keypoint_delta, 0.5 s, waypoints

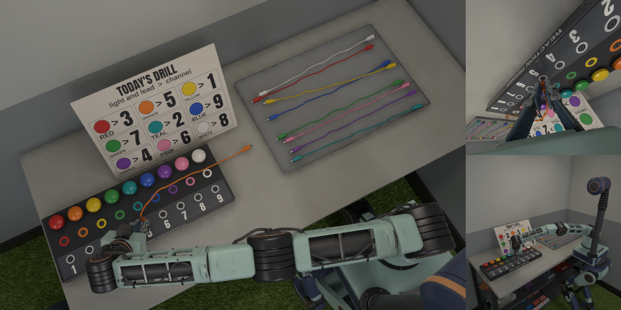R -263 1093 195, 4 86 50, -100 0 9, 11. Base. Camera 1178, -1 94 35, 100 1 0

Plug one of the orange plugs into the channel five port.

R499525502491501498512501496 B500500500
